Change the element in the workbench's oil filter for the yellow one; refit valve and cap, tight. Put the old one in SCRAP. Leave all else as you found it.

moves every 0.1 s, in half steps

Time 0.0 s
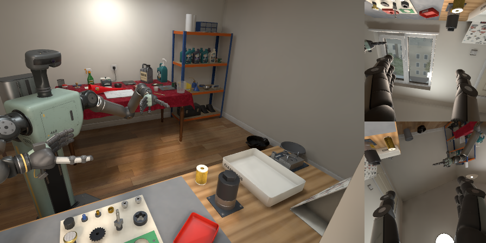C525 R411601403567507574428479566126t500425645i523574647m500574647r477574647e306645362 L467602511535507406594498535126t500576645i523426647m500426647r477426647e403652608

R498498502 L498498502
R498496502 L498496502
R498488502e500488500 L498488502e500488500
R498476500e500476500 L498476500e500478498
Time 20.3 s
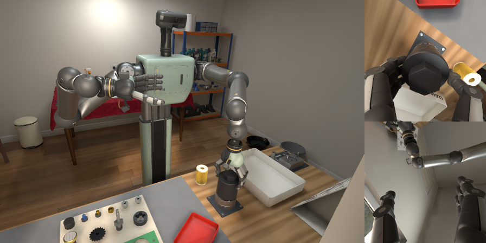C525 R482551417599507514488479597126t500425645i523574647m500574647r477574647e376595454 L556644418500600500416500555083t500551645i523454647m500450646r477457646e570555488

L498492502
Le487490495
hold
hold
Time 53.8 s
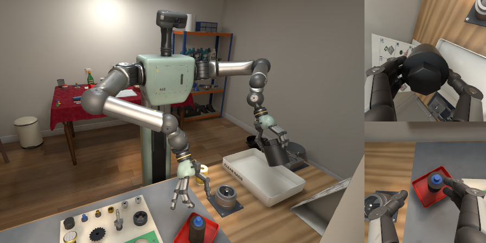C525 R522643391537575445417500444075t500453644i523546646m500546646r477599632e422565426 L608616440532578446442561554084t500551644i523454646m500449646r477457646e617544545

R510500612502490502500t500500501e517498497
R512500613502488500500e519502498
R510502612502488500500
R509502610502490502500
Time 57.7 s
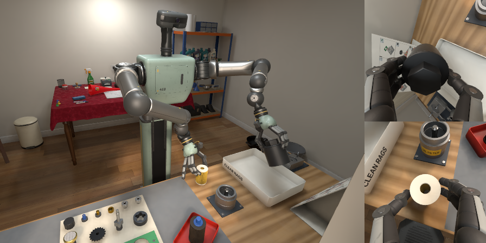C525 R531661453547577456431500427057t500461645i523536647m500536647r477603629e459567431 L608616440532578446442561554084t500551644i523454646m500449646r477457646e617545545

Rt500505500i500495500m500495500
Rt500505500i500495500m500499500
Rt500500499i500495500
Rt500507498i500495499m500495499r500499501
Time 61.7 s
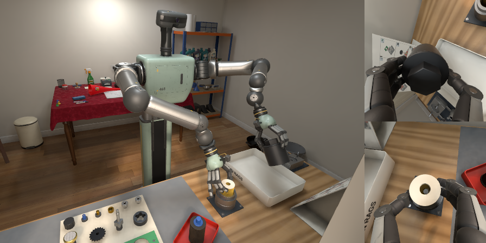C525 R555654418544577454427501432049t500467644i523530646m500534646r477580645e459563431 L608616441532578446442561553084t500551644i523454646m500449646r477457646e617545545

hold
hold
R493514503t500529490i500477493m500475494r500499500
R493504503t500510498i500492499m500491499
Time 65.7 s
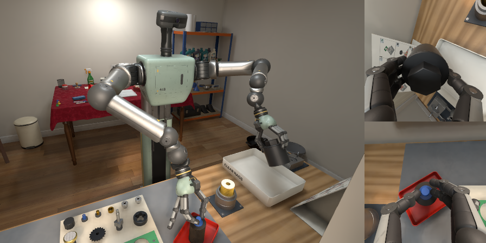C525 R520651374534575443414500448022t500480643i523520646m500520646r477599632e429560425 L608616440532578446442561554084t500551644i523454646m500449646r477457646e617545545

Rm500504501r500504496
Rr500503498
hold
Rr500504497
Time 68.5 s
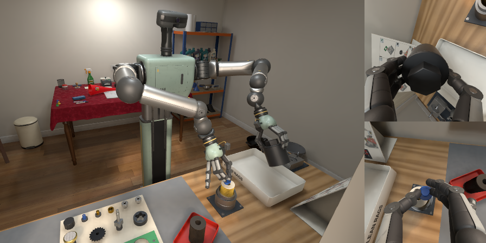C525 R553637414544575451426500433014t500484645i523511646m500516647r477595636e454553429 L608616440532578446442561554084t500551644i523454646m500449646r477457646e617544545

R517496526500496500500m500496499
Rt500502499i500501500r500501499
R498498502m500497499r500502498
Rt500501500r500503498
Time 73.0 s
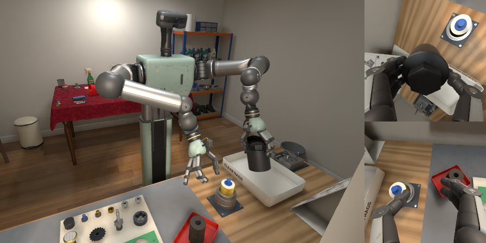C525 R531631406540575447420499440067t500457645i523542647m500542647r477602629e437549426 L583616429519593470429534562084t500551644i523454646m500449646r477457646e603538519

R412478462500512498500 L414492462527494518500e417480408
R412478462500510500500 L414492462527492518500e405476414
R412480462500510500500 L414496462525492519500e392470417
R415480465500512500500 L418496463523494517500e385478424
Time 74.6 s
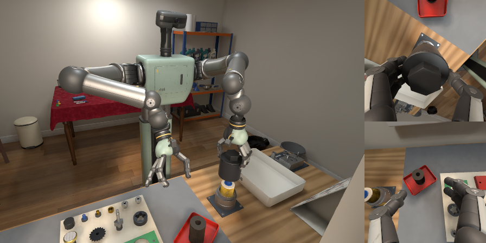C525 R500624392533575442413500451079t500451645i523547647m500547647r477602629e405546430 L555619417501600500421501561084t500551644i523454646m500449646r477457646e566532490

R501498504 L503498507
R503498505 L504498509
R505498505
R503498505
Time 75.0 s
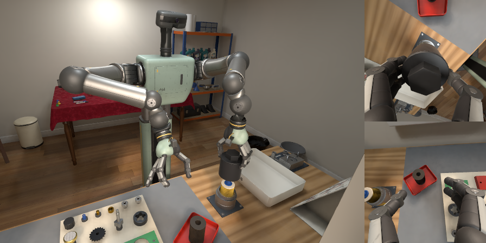C525 R501624392533575442413500451079t500451645i523547647m500547647r477602629e405546429 L555619418501600500421501561084t500551644i523454646m500449646r477457646e567532491

hold
hold
L501514504500492502500
L503532505500486502500
L503552505500490500500
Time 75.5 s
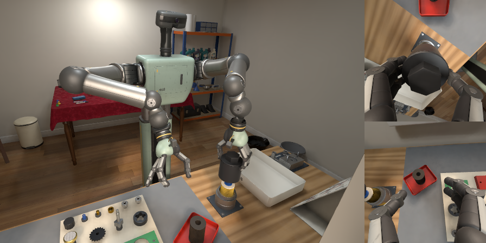C525 R500624392533575442413500451079t500451645i523547647m500547647r477602629e405546429 L555622418500600500418500557084t500551644i523454646m500449646r477457646e569536490

L503564505500494500500
L501566504
L499556504
L499538504
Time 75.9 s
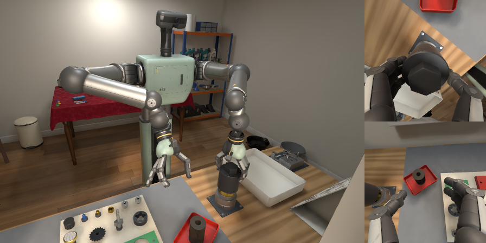C525 R501624392533575442413500451079t500451645i523547647m500547647r477602629e405546429 L556636418500600500416500555084t500551644i523454646m500449646r477457646e570546489

L499526504
L501520504
L501518504
L501516504
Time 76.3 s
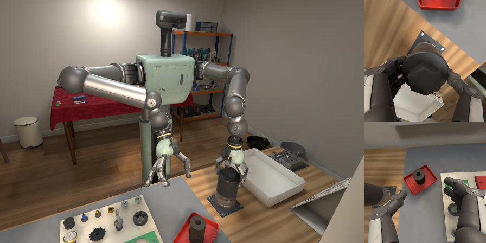C525 R500624392533575442413500451079t500451645i523547647m500547647r477602629e405546429 L556642418500600500416500555084t500551644i523454646m500449646r477457646e570550488

L501514504
hold
hold
L501506504
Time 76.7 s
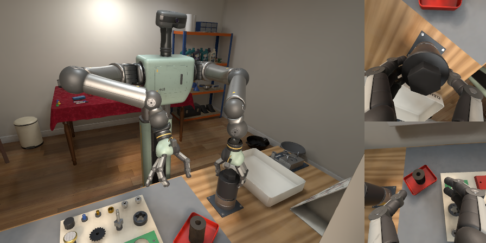C525 R500624393533574442413500451079t500451645i523547647m500547647r477602629e405546429 L556643418500600500416500555084t500551644i523454646m500449646r477457646e570551488

hold
hold
L501506504500514500500
L501506504500530500500
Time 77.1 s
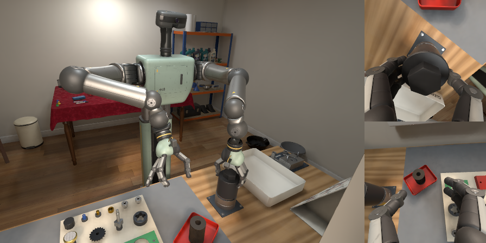C525 R500624393533575442413500451079t500451645i523547647m500547647r477602629e406546429 L556643418500600500418500558084t500551644i523454646m500449646r477457646e570551488

L501506504502548498500
L501506504502568498500
L501506504500590500500
L501506504502604500500
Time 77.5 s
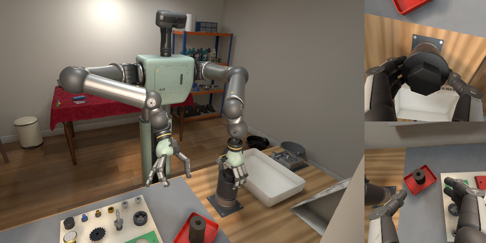C525 R500624392533575442413500451079t500451645i523547647m500547647r477602629e406546429 L556643417500600500455500589084t500551644i523454646m500449646r477457646e569548488

L501506504502610498500e481480494
L501506504502610498500
L501504504502612498500
L501504504502614498500e487496495
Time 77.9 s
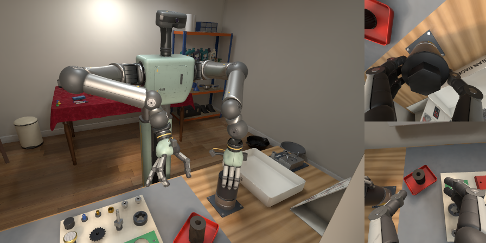C525 R500624393533575442413500451079t500451645i523547647m500547647r477602629e406546429 L556643417500600499534501594084t500551644i523454646m500449646r477457646e567543488

L501504504502612498500e489508494
L501504504504610499500e489510494
L501504506504610499500e487506493
L501504506503612496500e487506493
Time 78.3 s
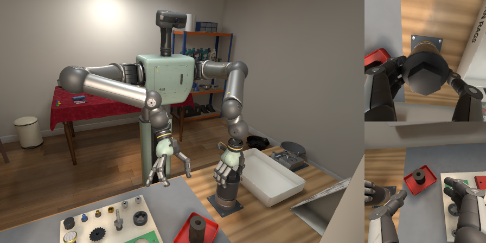C525 R500624392533575442413500451079t500451645i523547647m500547647r477602629e405546429 L555643417499600499592501538084t500551644i523454646m500449646r477457646e567542488

L501504506503612496500e487508493
L501504506503612496500e485506493
L501504506501612494500e487506493
L503504507501610494500e487508493
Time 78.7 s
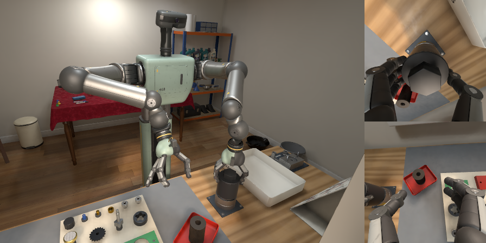C525 R500624392533575442413500451079t500451645i523547647m500547647r477602629e405546429 L555643417498600500591501458084t500551644i523454646m500449646r477457646e566542488

L503504507501612496500e493506496
L503502507499612496500e495504497
L503502507499612496500e496506497
L503502507499610496500
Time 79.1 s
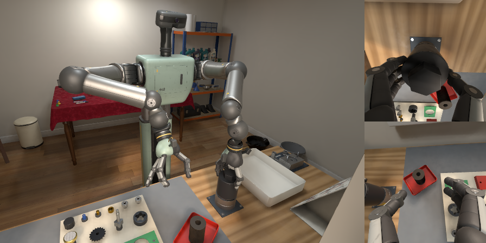C525 R500624392533575442413500451079t500451645i523547647m500547647r477602629e405546429 L555644417499600501530501405084t500551644i523454646m500449646r477457646e566543487

L503502507499612496500e498500500
L503502507498610498500e502504500
L505502507498610500500e506506501
L505502507498612500500e506506501
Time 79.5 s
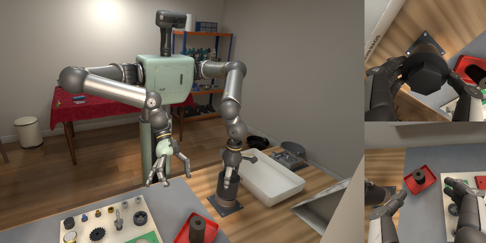C525 R500624392533575442413500451079t500451645i523547647m500547647r477602629e406546429 L555644417500600501451501413084t500551644i523454646m500449646r477457646e565542487

L505502505498614500500e504504501
L505502505498610500500e502500500
L505502505500612500500e500502500
L505500505500610500500
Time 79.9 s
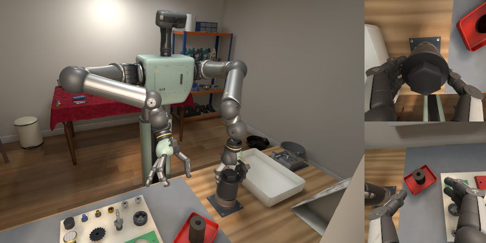C525 R500624393533574442413500451079t500451645i523547647m500547647r477602629e406546429 L555644418500600500402500478084t500551644i523454646m500449646r477457646e566541488

L505500505500610500500
L505500505500608500500
L505500505500588500500
L503500505500562500500
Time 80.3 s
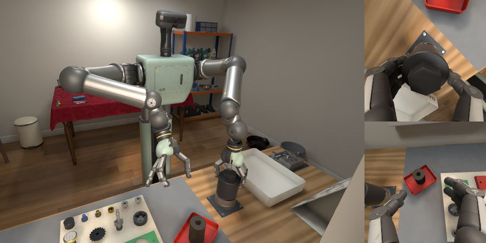C525 R500624392533575442413500451079t500451645i523547647m500547647r477602629e406546429 L555644417500600500414500551084t500551644i523454646m500449646r477457646e564536488

L503500505500534500500
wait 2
Lt500466496i500518498m500518500r500518499
Lt500488500i500506500m500506500r500506500
Lt500501500i500499500m500499500r500499500
hold
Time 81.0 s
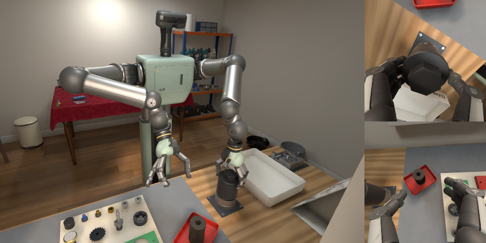C525 R500624392533575442413500451079t500451645i523547647m500547647r477602629e406546429 L555644417500600500422500563088t500553644i523453646m500448646r477455646e563535488

Li500499500m500499500r500499500
L501500504500494500500t500499500
L501498504500476500500t500502500i500497500m500497500r500497500
L500498502500454500500t500505500i500493500m500494500r500492500
L500498502498428500500t500508500i500490500m500492500r500488500
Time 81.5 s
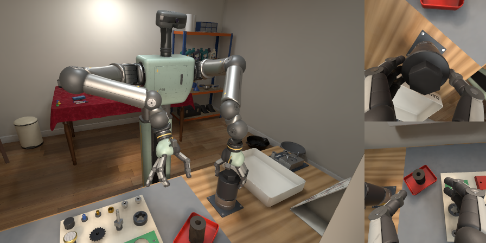C525 R500624393533575442413500451079t500451645i523547647m500547647r477602629e406546429 L556644418500600500412500548092t500555644i523450647m500445646r477452647e563536488

L500500502498406500500t500506500i500493500m500495500
L500498502498396502500t500502501m500498500
L500498502498394502500m500501500r500498500
L502498502500394502500m500502500
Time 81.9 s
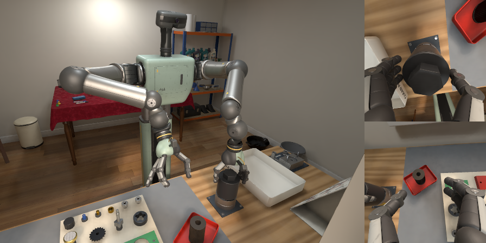C525 R500624392533575442413500451079t500451645i523547647m500547647r477602629e405546429 L556644417500600500403500475101t500559645i523443647m500441646r477443647e567542488

L499500504500396502500
L499500504498396500500
L500498502498394500500
L499498504498394500500
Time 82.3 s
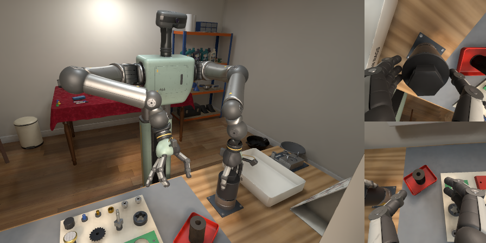C525 R500624392533575442413500451079t500451645i523547647m500547647r477602629e405546429 L555644417500600500450500413099t500559645i523443647m500442646r477443647e568548488

L501500504500394500500e495516495
L501498504500394502500e493502496
L500498502498394502500e493504496
L501498504498394500500e495506497
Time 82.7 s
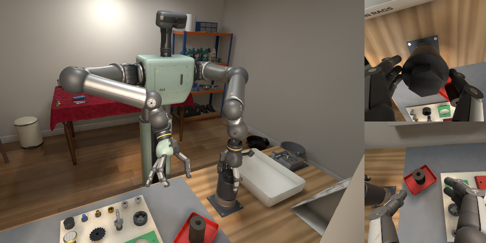C525 R500624392533575442413500451079t500451645i523547647m500547647r477602629e405546429 L555644417500600500527500404099t500559645i523443647m500442646r477443647e568549488

L501498504498392500500e493504496
L501498504498392502500e495504497
L501498504498396502500e495506497
L501500504500396502500e495504497
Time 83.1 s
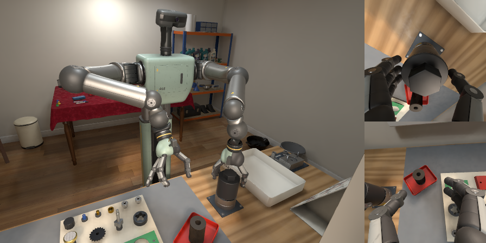C525 R500624392533574442413500451079t500451645i523547647m500547647r477602629e406545429 L556644417500600500588500452099t500559645i523443647m500442646r477443647e569549488

L499500504500394502500e491504496
L500496502498392500500e491500496
L501498504498394500500e493502496
L501498506498394502500e496504499
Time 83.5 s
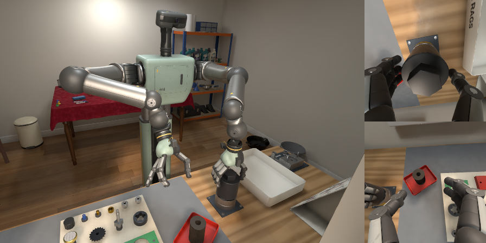C525 R500624392533575442413500451079t500451645i523547647m500547647r477602629e405546429 L555644417500600500595500530099t500559645i523443647m500442646r477443647e568549487

Re506496499 L501498506498394502500e495504497
L501498504500392502500e495508495
L500496502498394502500e493506496
L499502504498394500500e493506496
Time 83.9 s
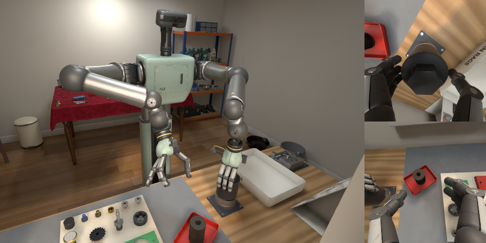C525 R501624392533575442413500451079t500451645i523547647m500547647r477602629e406545429 L555644417500600500545500590099t500559645i523443647m500442646r477443647e568549488

L501498504498396500500e491500496
L501496504498394502500
L501500506498394502500e496510497
L501500504498394502500
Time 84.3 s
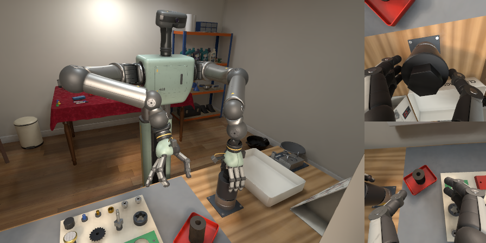C525 R500624392533575442413500451079t500451645i523547647m500547647r477602629e406545429 L556644417500600500467500594099t500559645i523443647m500442646r477443647e569550488

L500498502498398502500e495514497
L501500504500416502500
L499496504500440500500
L499498504500468500500
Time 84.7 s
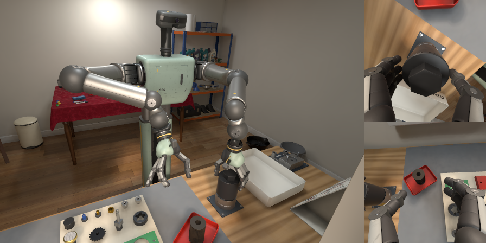C525 R500624392533575442413500451079t500451645i523547647m500547647r477602629e406545430 L556644417500600500418500557099t500559645i523443647m500442646r477443647e569553487

hold
hold
hold
Lt500497500i500504500m500504500r500503500
Lt500495500i500505500m500506500r500505500
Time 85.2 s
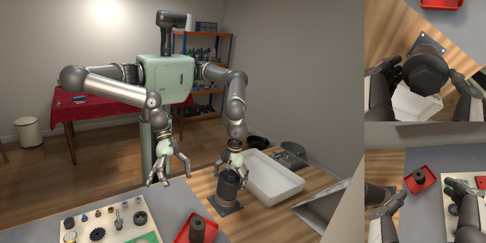C525 R500624392533575442413500451079t500451645i523547647m500547647r477602629e406545429 L555644417500600500415500553097t500558645i523444647m500444646r477444647e569553487

Li500505500m500506500
Li500505500m500506500r500505500
Lt500498500i500505500m500506500r500505500
Lt500498500i500505500m500506500r500505500
Lt500497500i500505500m500501500r500505500
Lt500501500i500505500r500505500
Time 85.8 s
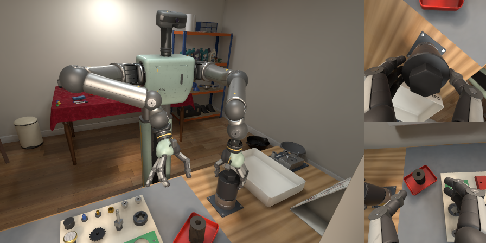C525 R500624392533575442413500451079t500451645i523547647m500547647r477602629e406545429 L556644417500600500415500553088t500555645i523452646m500449646r477452647e569553487

Li500505500r500505500
Li500501500r500505500
Lt500498500r500501500
Lt500482500i500508500m500509501r500507500
Lt500466496i500516499m500518500r500515499
Lt500455490i500524497m500525498r500523497
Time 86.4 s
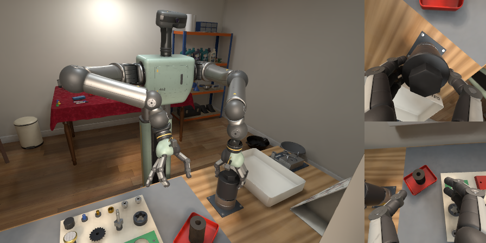C525 R500624392533575442413500451079t500451645i523547647m500547647r477602629e406545430 L555644417500600500415500553085t500552645i523455647m500450646r477455647e569553487

L501498504500512500500t500457491
L501498504500532500500t500456490i500525496m500527497r500525496
L501498504500560500500
L501498504500586500500m500527498
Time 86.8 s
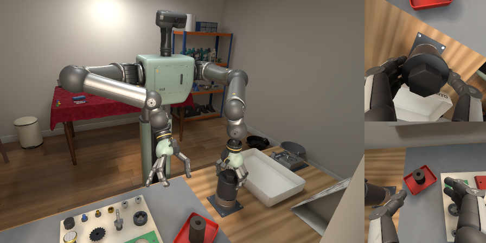C525 R500624392533575442413500451079t500451645i523547647m500547647r477602629e406545430 L555644417500600500431500572083t500551645i523455646m500450646r477456646e569552487

L501498504502600500500e489480496
L501498504502606498500
L501498504500606498500
L503498505502606500500e484478497
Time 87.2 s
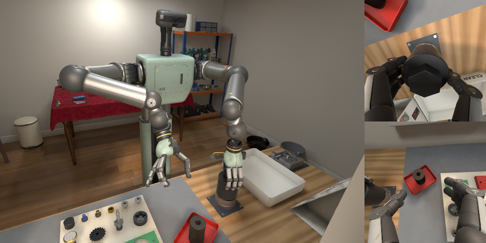C525 R500624392533575442413500451079t500451645i523547647m500547647r477602629e406545429 L555644417501600499501501600083t500551645i523455646m500450646r477456646e568547488

L503498505502606500500
L503498505502606498500
L503498505502604498500e487496495
L503498505503606496500e489510494
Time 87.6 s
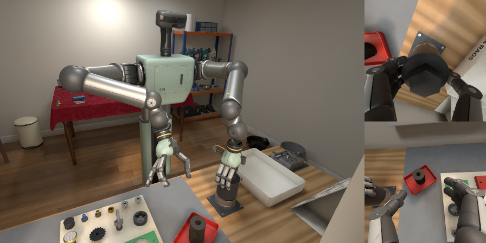C525 R500624392533575442413500451079t500451645i523547647m500547647r477602629e406545429 L555644417499600499572501569083t500551645i523455646m500450646r477456646e567542488

L503498505503606496500
L503498505503606496500e485504493
L503498505503604496500e487508493
L503498505501606496500e487506493
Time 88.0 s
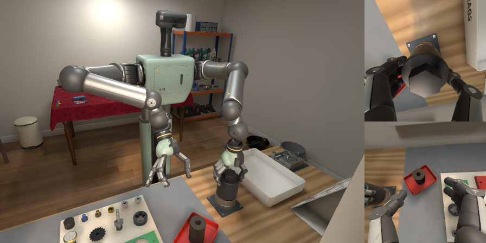C525 R500624392533575442413500451079t500451645i523547647m500547647r477602629e406545429 L555644417498600500600502497083t500551645i523455646m500450646r477456646e567543488

L503498505501606494500e485504493
L503498505501606494500e485504493
L503498505501606496500e491502496
L503498505499606496500e493504496
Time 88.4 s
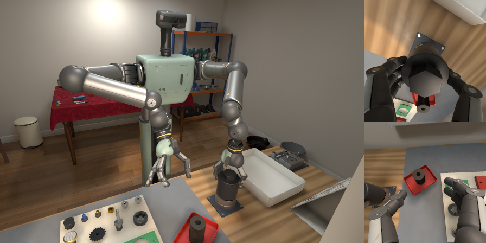C525 R500624392533575442413500451079t500451645i523547647m500547647r477602629e406545429 L555645417498600501568502426083t500551645i523455646m500450646r477456646e566543488

L503498505499606496500e495506497
L503498505499606496500e495504497
L503498505498606498500e498500500
L503498505498604498500e498500500
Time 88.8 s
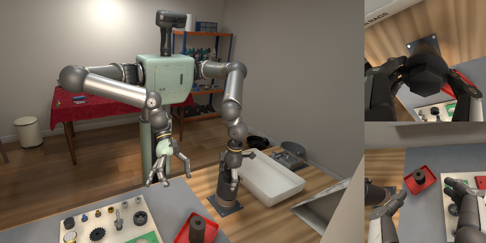C525 R500624392533575442413500451079t500451645i523547647m500547647r477602629e406545429 L555645417499600501495501400083t500551645i523455646m500450646r477456646e566543487

L501498504498606498500e500504500
L501498504498606498500e500502500
L503498505498606500500e502502500
L503498505500606500500e500502500
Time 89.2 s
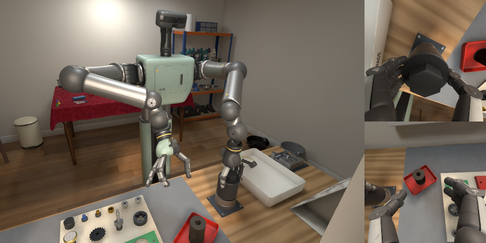C525 R500624392533575442413500451079t500451645i523547647m500547647r477602629e406545429 L555645417500600501425501433083t500551645i523456646m500451646r477456646e566543487

L501498504500608500500e498502500
L501498504500606500500
L501498504500606500500
L503496505500606500500
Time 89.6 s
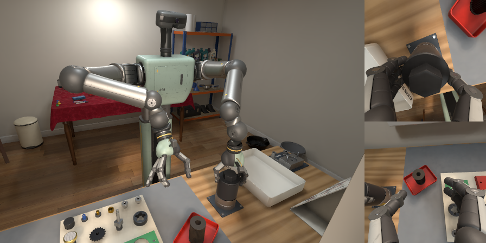C525 R500624392533575442413500451079t500451645i523547647m500547647r477602629e406545430 L555645417500600500400500508083t500551645i523456646m500451646r477457646e564540487

L503496507500594500500
L503496507500572500500
L503496507500546500500
L503496507500520500500
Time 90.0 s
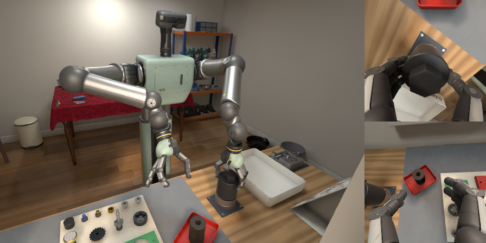C525 R500624392533575442413500451079t500451645i523547647m500547647r477602629e406545430 L555645417500600500419500559083t500551645i523456646m500451646r477457646e562536488

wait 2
L503496507500498500500t500466495i500518498m500519499r500518498
Lt500488500i500506500m500507500r500506500
Lt500501500i500499500m500499500r500499500
hold
Li500499500m500499500r500499500
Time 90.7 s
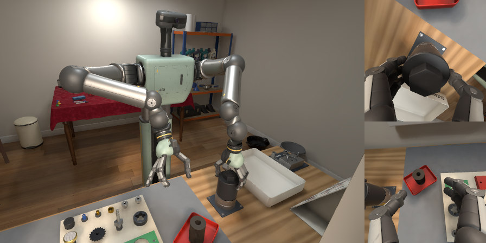C525 R500624392533575442413500451079t500451645i523547647m500547647r477602629e406545430 L555645417500600500421500561088t500554645i523454646m500449646r477455646e562535488

L501498506500494500500t500500501m500499500
L501498504500476500500t500502500i500497500m500497500r500497500
L501498504500454500500t500505500i500491500m500494500r500492500
L500500502500426502500t500507499i500488500m500492500r500488500
